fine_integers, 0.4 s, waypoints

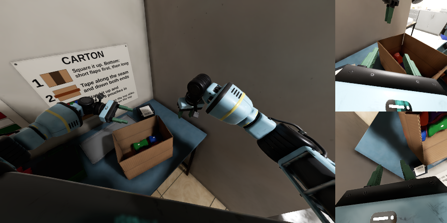R 534 -14 244, 20 17 -96, -37 92 8, 50. L 490 285 240, 6 -96 -27, -98 -1 -19, 68. Base. Head 9 41. Camera 95 13 650, 74 11 -66, 15 -99 0
53408,-1406,24362,-5372,28510,1836,4978,49016,28541,23978,13459,-15407,12377,6843,0,0,0,1487,7215

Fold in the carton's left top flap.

53386,-1473,24374,-5369,28499,1846,4978,48995,28463,24003,13458,-15414,12375,6843,-1699,-5032,2193,1516,7227
